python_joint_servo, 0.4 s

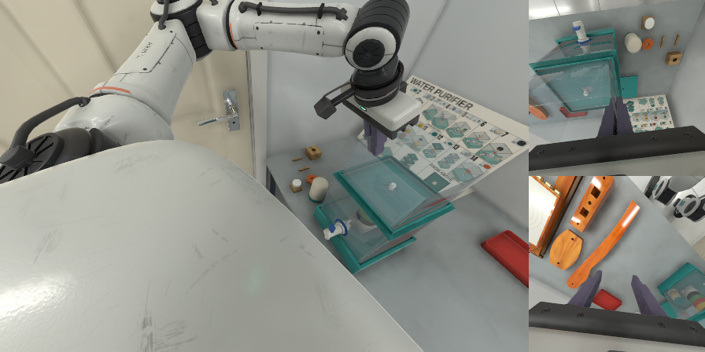R joints 111 64 -100 110 96 -85 29, 469 -298 258, 20 6 -98, -28 96 0, 67. L joints 108 53 -97 116 80 -73 52, 522 189 280, 48 -12 -87, 23 97 0, 3. Torso joints 383. Base. Head 54 49. Camera 116 63 569, 38 53 -75, 81 -58 0
right.servo_j([1.936, 1.125, -1.742, 1.920, 1.672, -1.478, 0.509])
right.gripper.move(0.067)
left.servo_j([1.893, 0.921, -1.693, 2.025, 1.405, -1.277, 0.916])
left.gripper.move(0.003)
torso.move(0.383)
base.move(0.000, 0.000, 0.000)
head.move(0.949, 0.854)

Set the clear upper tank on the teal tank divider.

left.servo_j([1.893, 0.921, -1.693, 2.024, 1.404, -1.277, 0.915])
left.gripper.move(0.030)
